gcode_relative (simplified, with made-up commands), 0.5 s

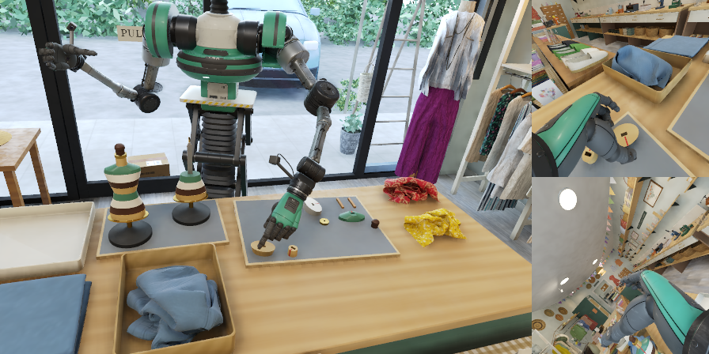R 384 -350 476, 54 83 17, 80 -56 22, 96, tips 15 -12 123, 21 106 124, 4 106 125, -13 107 122, -28 104 102. L 614 233 74, -5 -45 -89, -99 11 0, 53, tips 15 0 124, 15 -93 125, 6 -43 74, -10 -40 66, -21 -39 59. Base. Camera 1429 239 697, -88 -2 -48, -6 100 7

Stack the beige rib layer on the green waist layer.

T2 G91 G1 X1.7 Y3.0 Z-8.6 A0.0 B0.0 C0.0 S51.3
T2 M100 (thumb) 0.0 -4.3 0.0
T2 M100 (index) 0.0 3.1 0.0
